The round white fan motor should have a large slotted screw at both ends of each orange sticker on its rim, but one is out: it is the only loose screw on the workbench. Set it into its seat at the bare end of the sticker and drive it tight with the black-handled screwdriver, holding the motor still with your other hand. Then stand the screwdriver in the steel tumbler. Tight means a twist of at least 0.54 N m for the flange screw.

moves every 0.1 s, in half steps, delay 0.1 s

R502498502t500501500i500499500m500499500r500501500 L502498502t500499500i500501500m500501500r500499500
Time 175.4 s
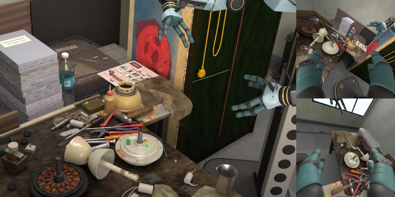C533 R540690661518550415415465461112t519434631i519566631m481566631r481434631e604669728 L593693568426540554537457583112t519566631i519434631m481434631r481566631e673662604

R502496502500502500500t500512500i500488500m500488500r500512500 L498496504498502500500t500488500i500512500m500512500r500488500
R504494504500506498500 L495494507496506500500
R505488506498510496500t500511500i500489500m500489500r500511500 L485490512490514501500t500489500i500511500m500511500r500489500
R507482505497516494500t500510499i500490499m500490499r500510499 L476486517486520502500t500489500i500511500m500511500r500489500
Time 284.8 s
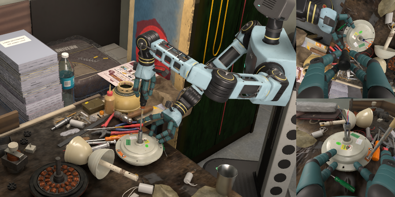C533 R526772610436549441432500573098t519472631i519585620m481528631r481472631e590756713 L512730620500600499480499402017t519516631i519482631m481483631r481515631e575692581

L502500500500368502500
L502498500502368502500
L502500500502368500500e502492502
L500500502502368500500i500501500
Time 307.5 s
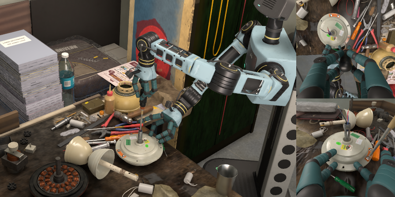C533 R526772610436549441432500573098t519472631i519585620m481528631r481471631e590756713 L512731620500600500436500577004t519509631i519489632m481491631r481509632e577686581

Lt500489494i500521490m500518491r500482490
L502500500t500477485i500538475m500533475r500467475
Lt500474483i500538473m500536471r500464471
Lt499479487i500531478m500532476r500468476
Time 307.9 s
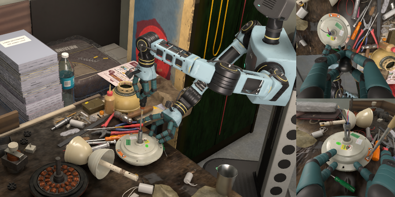C533 R526772610437549441432500573098t519472631i519585620m481528631r481471631e590756713 L512731620500600500436500577000t519505629i519495629m481495630r481505630e577686581

hold
L500500502
L500502502
hold
L500504500500506500500
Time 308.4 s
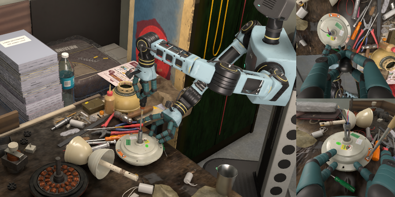C533 R526772610436549441432500573098t519472631i519585620m481528631r481471631e590756713 L512731620500600500436500577000t519505629i519495629m481495630r481505630e577686581

L502504500498544500500
L500504500498588500500
L500504500500620500500t500476485i500534474m500535472r500465471
L500504500500632500500t500474482i500537469m500538467r500462466e498508498
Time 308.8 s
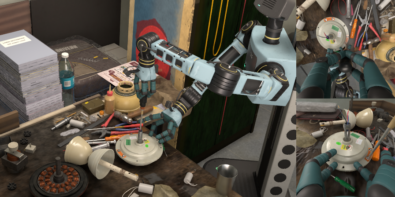C533 R526772610436549441432500573098t519472631i519585620m481528631r481471631e590756713 L512731620499600500473500596000t519505629i519495629m481495630r481505630e577687581

L502504500500634500500t499471479i500540464m500540462r500459461
L502504500498634500500t499472479
L500504500498634498500
L500504500500634498500e494508503
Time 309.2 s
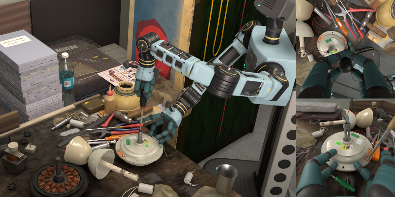C533 R526772610436549441432500573098t519472631i519585620m481528631r481471631e590756713 L512731620499600499551501586000t519505629i519495629m481495630r481504630e576689581

L500504502500634498500
L502504502500634500500
L502504500500634500500e498508498
L500504500500634500500
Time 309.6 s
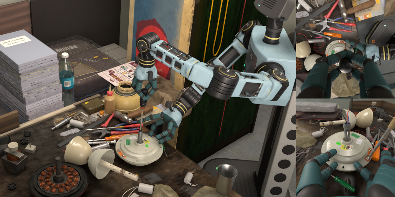C533 R526772610436549441432500573098t519472631i519585620m481528631r481471631e590756713 L512731620499600500597501522000t519505629i519495629m481495630r481504630e576690580

L500504500498636498500
L500504502498636498500e496506502
L500504502498634498500
L500504502500634498500
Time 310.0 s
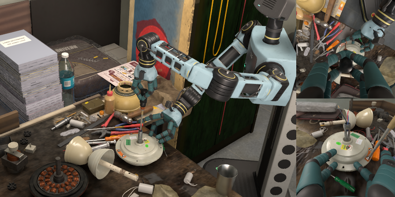C533 R526772610436549441432500573098t519472631i519585620m481528631r481471631e590755713 L512731620499600499583500444000t519505629i519495629m481495630r481504630e576691580

L500504500500634498500
L500504500500634498500e500506500
L502504500500634500500
L502504502500634500500
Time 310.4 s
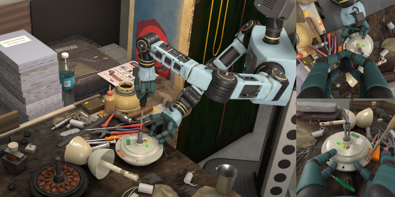C533 R526772610436549441432500573098t519472631i519585620m481528631r481471631e590755713 L512731620499600500517500401000t519505629i519495629m481495630r481504630e575692580

L502504502498636498500
L500504502498636498500e496504504
L500504500498634498500
L500504500500634500500
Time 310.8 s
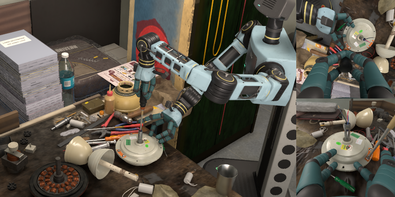C533 R526772610436549441432500573098t519472631i519585620m481528631r481471631e590756713 L512731620499600500440500420000t519505629i519495629m481495630r481504630e575693580

L500504500498634500500
L502504500498634500500e498504500
L502504502498634498500
L500504500498628498500
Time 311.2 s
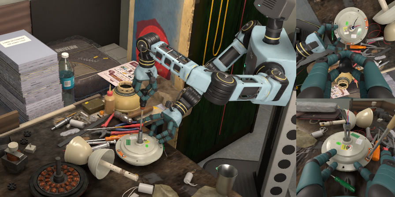C533 R526772610436549441432500573098t519472631i519585620m481528631r481471631e590756713 L512732620499600500401499489000t519505629i519495629m481495630r481504630e575694580

L500504500500590500500
L500504500500546500500
hold
hold
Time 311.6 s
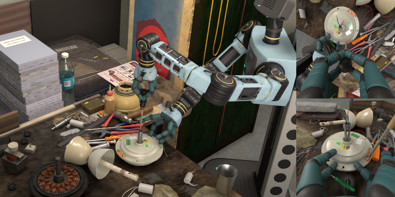C533 R526772610436549441432500573098t519472631i519585620m481528631r481471631e590756713 L512732620499600500404499528000t519505629i519495629m481495630r481504630e575695580

hold
Lt499472480i500539465m500540463r500460462
Lt499480487i500531477m500532475r500468475
Lt499496497i500510494m500511493r500489493
Lt499508502i500493502m500493501r500507501
Lt500509502i500491502m500491501r500509501
Li500491502r500509501
